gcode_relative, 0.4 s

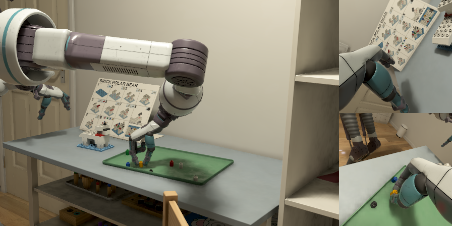R 466 -406 32, 1 0 -100, -17 99 0, 1, tips 21 43 153, 24 74 155, 9 55 79. L 680 148 142, 40 26 -88, -84 48 -24, 119, tips 22 14 152, 30 -130 154, 6 -130 154. Camera -1048 -1081 567, 92 34 -20, 35 -94 3

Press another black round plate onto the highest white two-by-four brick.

T1 G91 G1 X4.6 Y2.9 Z-2.4 A0.0 B0.0 C0.0 S0.0
T2 G91 G1 X-0.1 Y0.0 Z0.0
